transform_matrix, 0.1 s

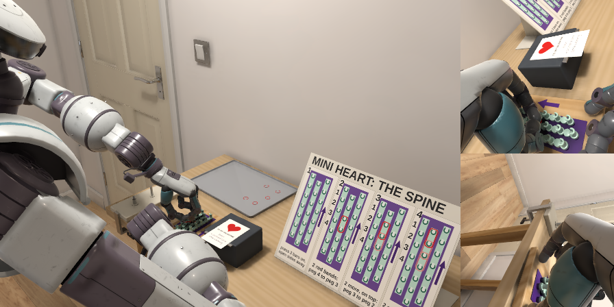R 445 149 32, 63 20 -75, -23 97 6, 43, tips 13 15 151, 21 103 153, 9 54 93. L 521 177 52, 1 -7 -100, -82 57 -5, 0, tips 22 -51 133, 28 -63 135, 9 -56 79. Camera 20 -893 832, 48 76 -44, 83 -55 -5
right matrix: -0.737 -0.231 0.635 0.445 -0.134 0.971 0.197 0.149 -0.662 0.060 -0.747 0.032; gripper: 0.043; thumb: 0.013 0.015 0.151; index: 0.021 0.103 0.153; middle: 0.009 0.054 0.093
left matrix: -0.574 -0.819 0.007 0.521 -0.817 0.572 -0.074 0.177 0.056 -0.048 -0.997 0.052; gripper: 0.000; thumb: 0.022 -0.051 0.133; index: 0.028 -0.063 0.135; middle: 0.009 -0.056 0.079

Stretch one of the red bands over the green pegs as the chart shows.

right matrix: -0.752 -0.230 0.618 0.448 -0.139 0.971 0.193 0.148 -0.645 0.060 -0.762 0.017; gripper: 0.045; thumb: 0.026 0.012 0.152; index: 0.025 0.102 0.154
left matrix: -0.676 -0.737 -0.004 0.522 -0.734 0.674 -0.082 0.174 0.063 -0.052 -0.997 0.052; thumb: 0.027 -0.068 0.123; index: 0.031 -0.047 0.124; middle: 0.009 -0.055 0.079
